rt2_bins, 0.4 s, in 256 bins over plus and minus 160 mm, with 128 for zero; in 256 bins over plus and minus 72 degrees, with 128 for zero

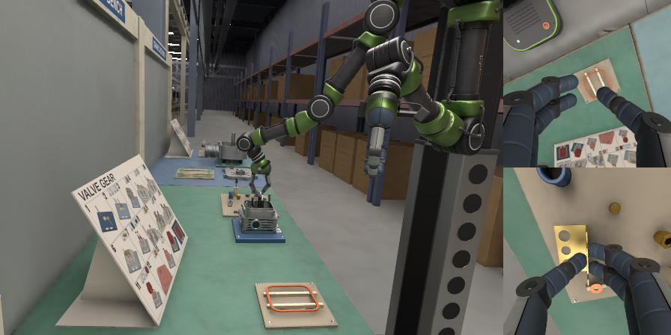R 457 -405 44, 0 0 -100, 99 -14 0, 0, tips 0 -8 147, 12 9 147, -12 7 148. L 359 380 320, 0 0 -100, 50 87 0, 20, tips 0 19 145, 12 -18 146, -12 -18 147. Base. Camera 697 1004 437, -14 -97 -19, -99 13 6

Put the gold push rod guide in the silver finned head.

0 128 128 135 128 128 128 255 128 139 121 128 122 124 128 119 123 128 128 128 128 128 128 215 128 128 128 128 128 128 128 128 128 128 128 128
